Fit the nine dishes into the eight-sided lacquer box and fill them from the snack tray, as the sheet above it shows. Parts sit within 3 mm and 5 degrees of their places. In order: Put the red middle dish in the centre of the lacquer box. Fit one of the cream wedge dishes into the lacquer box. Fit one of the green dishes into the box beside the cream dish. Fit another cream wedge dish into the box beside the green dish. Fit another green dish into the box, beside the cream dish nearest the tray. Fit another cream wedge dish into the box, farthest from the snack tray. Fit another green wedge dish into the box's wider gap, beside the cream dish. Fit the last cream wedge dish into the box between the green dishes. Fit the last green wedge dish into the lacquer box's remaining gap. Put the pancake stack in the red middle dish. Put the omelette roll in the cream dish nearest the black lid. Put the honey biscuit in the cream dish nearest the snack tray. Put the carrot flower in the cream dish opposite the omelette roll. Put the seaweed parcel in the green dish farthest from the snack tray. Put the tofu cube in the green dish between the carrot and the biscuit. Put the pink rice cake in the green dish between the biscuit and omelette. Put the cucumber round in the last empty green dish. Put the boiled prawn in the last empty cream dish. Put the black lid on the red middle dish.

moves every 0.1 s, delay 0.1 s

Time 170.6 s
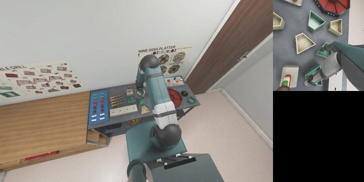C555 R504720389445580524574560469096t519493624i522611622m504650606e520581344

R505501458500488500500t499500500
R507501449500486500500
R508502443500484500500t498500500
R508502440500483500500
R509502440499483500500t498499500
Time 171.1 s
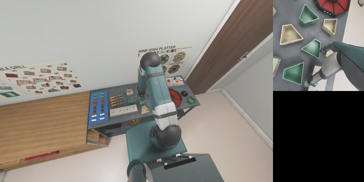C555 R507721367441580512578560485096t518493624i521608624m504650606e520576341

R509502445499484500500
R507506457500488500500
R505509470500492500500
R503507485499495500500t500501500
R501503495
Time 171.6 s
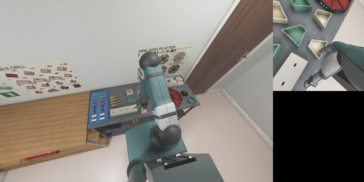C555 R511723342440580497580560505096t516492624i521608624m504650606e519576341

hold
hold
R500507501500502500500
R500515502500503500500t500499500
R500521501500501500500
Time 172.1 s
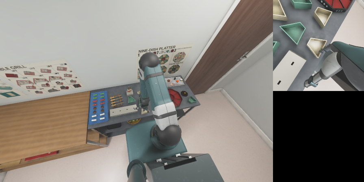C555 R511726340440580496580560505096t516493624i521608624m504650606e518579343

R500521498500495500500
R502514491500483500500
R504505486500471500500t500501500
R508500484500465500500
R512500486500465500500
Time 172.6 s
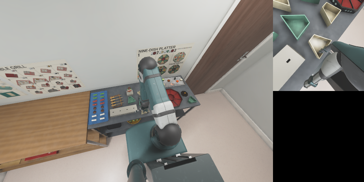C555 R512733337442580483577560522096t516492624i521608624m504650606e518586345

R514500489500466500500
R515500491500468500500t500499500
R513500494500474500500
R510500496500480500500
R505500498500489500500
